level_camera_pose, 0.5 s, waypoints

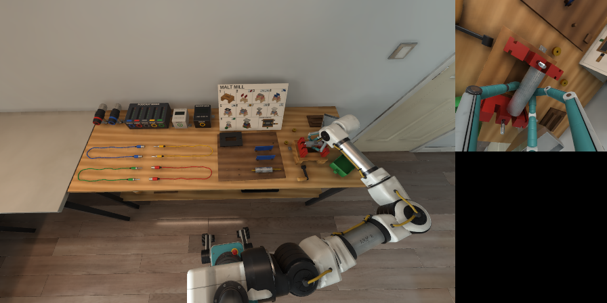R 492 870 525, 0 95 31, -3 -31 95, 17, tips 0 -31 199, 4 6 199, -4 6 199. Base. Camera 979, -1 88 47, 100 1 0
R623718381500595531497469595017t500500500i500500500m500500500 B500500500

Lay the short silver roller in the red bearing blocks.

R623718381500595530497470595023t500501499i518506499m483507499
